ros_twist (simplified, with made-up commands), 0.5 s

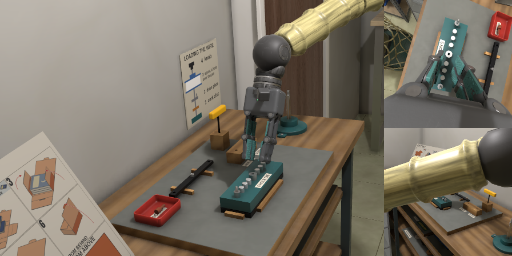R 583 -52 109, 1 47 -88, 100 -1 1, 27. Base. Camera 191 883 568, 48 -80 -36, -87 -48 -10

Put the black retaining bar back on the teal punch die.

twist: {linear: {x: 0.185, y: 0.037, z: 0.007}, angular: {x: -0.56, y: 0.01, z: -0.02}}
gripper: {position: 0.036}
cmd_vel: {linear: {x: 0.000, y: 0.000}, angular: {z: 0.002}}
